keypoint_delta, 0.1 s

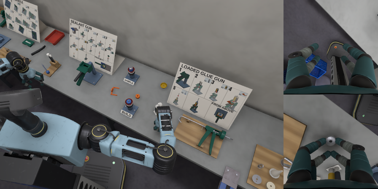R 72 1149 446, 0 100 1, -100 0 -3, 19, tips 19 -18 130, 19 18 131, -19 6 127, -19 -7 127. L -716 988 697, 0 100 0, 98 0 20, 59, tips 19 37 131, 19 -38 131, -19 -37 131, -19 37 131. Base. Camera 1180, -4 86 51, 100 5 0

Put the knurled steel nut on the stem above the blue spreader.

R496473503484500503514500499t500508498i500486495m500497499r500503499 L500500500496500499504500501t500500500i500500500m500500500r500500500 B500500500
